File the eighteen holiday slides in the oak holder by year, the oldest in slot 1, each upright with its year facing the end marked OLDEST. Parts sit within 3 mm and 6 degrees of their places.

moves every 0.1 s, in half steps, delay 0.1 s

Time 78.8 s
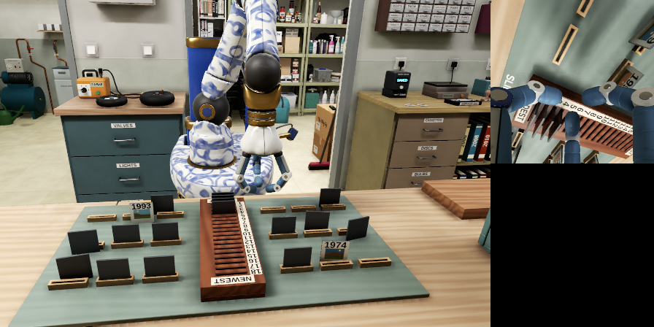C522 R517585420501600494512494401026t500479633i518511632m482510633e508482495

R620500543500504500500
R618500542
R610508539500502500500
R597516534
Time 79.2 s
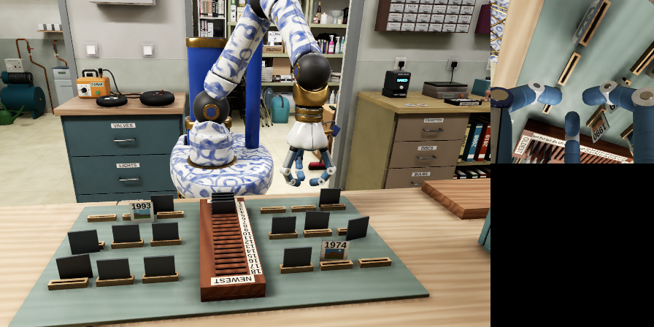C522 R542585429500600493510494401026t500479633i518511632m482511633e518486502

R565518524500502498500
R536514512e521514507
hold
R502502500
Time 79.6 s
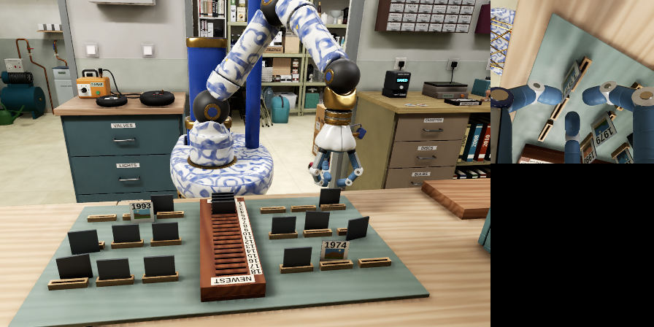C522 R554589434500600493508493401026t500479633i518511632m482511633e523489504

hold
hold
R500500500t500501500m501499500
R500504500t500506500i496498500m504497500
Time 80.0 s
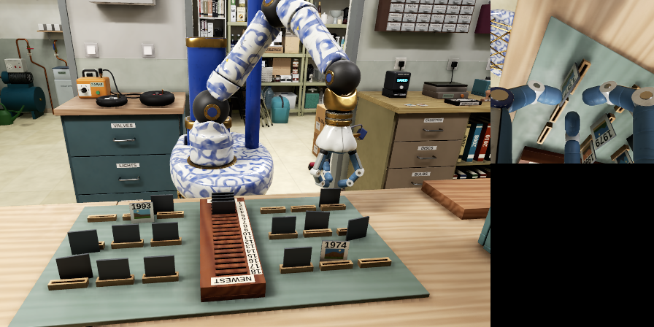C522 R554589434500600493508493401026t500479633i518511632m482510633e523489504

R500508500500498502500
R500516500i496497500m505497500
R500520500t500504500i496497500m505498500
R500518500t500504500i496497500m505498500
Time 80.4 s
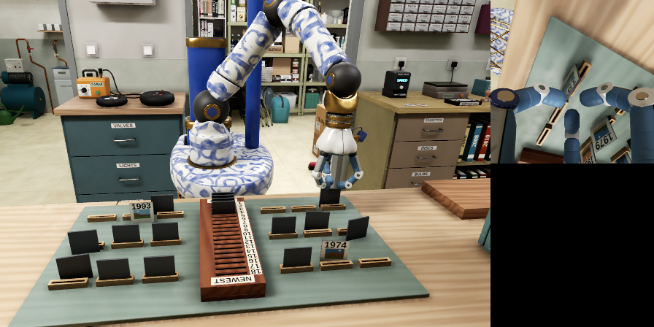C522 R554592434499600493509494401016t500484633i515508633m486508633e525490503

R500514500t500504500i496498500m505497500
R500508500t500505500i495498500m505497500
Rt500505500i496498500m505497500
Rt500499500i496497500m500500499
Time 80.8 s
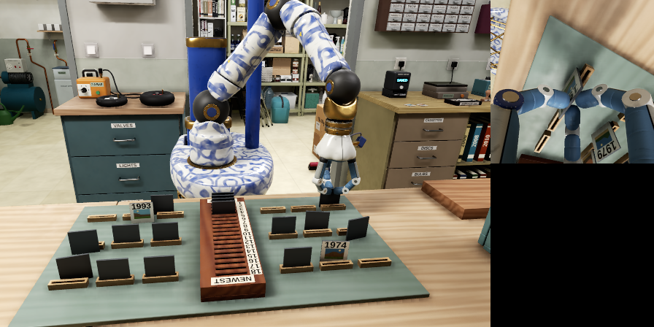C522 R555594434499600493509494401006t500489633i510506633m491505633e525491502

Ri495497499
R500498500
R500492500t500502499i498499499m501499499
R500482500t500505497i496498496m505497497
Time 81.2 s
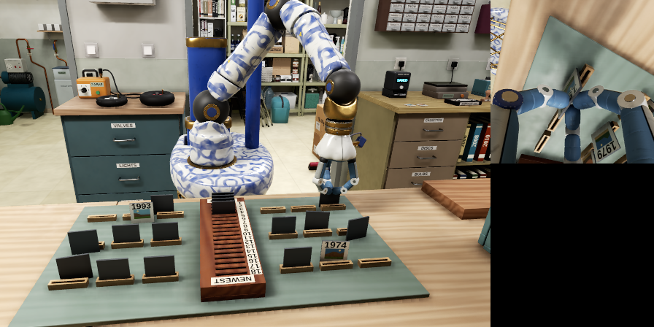C522 R555594434499600493509494401005t500487633i507504633m491506632e525491503

R498472498t500508496i494496494m508495495
R485448494t500508495i492494492m509494493
R466426486500498498500i492494493m508495494e454470506
R434424474500498496500e437462496
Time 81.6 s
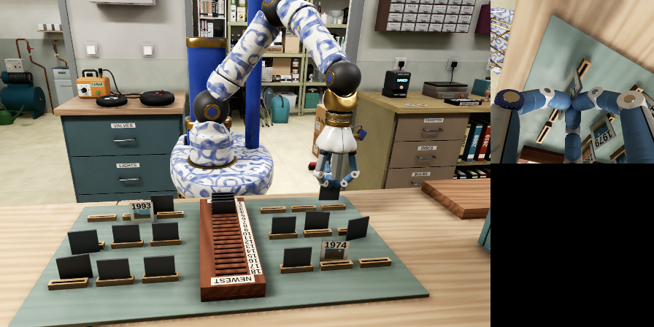C522 R553585433500600493510493401002t500490632i506505632m494505631e519486504

R405438462501498494500e425462483
R385466454501498494500
R381488450501498496500
R379498451501498496500
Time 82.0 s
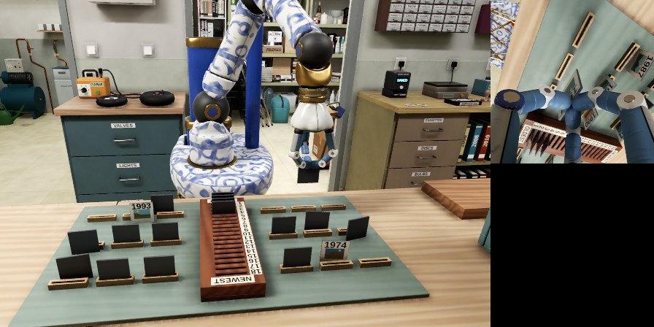C522 R532574425505600494511493401002t500490632i506505632m494505631e503479498

R379500451501498494500
R379500451499498494500e475498463
R381500450500498496500e491504459
R396504455500498496500e500508454
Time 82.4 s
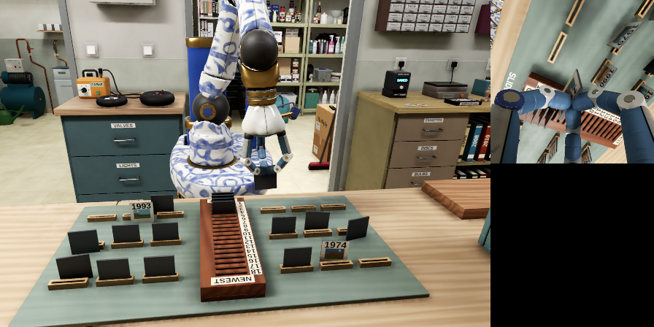C522 R507574414510599495512494401002t500490632i506505632m494505631e497478490

R413512463500500496500
R445530477
R475542491
R494538497
